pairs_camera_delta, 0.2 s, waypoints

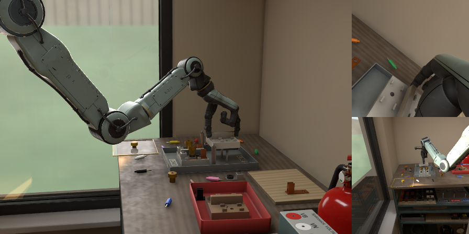R 165 54 1509, 0 98 22, 99 -4 16, 53, tips 19 8 149, 20 104 150, 8 54 75, -13 52 67. Base. Camera 500, 0 -97 -22

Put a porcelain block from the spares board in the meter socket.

position x=-1 y=-1 z=+1 rotation rx=+0.3 ry=+0.2 rz=+0.0 grip=-15 thumb thumb_x=+1 thumb_y=+25 thumb_z=-2 index index_x=+2 index_y=-25 index_z=-2 middle middle_x=+0 middle_y=-1 middle_z=+1 ring ring_x=+0 ring_y=+0 ring_z=+0 | base forward=+0 left=+0 turn_left=+0.0
